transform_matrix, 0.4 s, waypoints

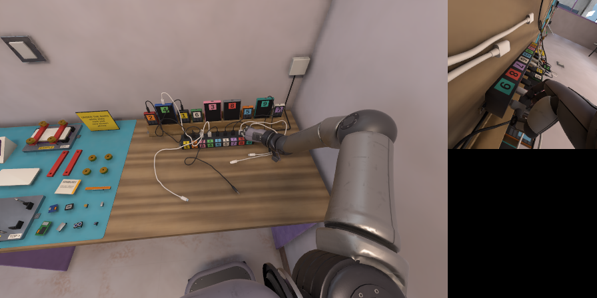R 615 -264 902, 88 -15 -45, 22 97 11, 5, tips 13 26 91, 15 49 93, 6 38 53, -8 36 47. Base. Head -15 53. Camera 119 -21 1486, 58 -15 -80, -26 -97 0
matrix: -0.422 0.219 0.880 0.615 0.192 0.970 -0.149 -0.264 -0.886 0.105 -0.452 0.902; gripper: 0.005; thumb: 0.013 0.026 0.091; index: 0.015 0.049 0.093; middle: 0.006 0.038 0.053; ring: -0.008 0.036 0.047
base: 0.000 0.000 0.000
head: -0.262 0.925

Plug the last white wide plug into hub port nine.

matrix: -0.473 0.180 0.862 0.616 0.162 0.980 -0.116 -0.263 -0.866 0.084 -0.493 0.894; gripper: 0.000; thumb: 0.018 0.052 0.073; index: 0.021 0.025 0.072
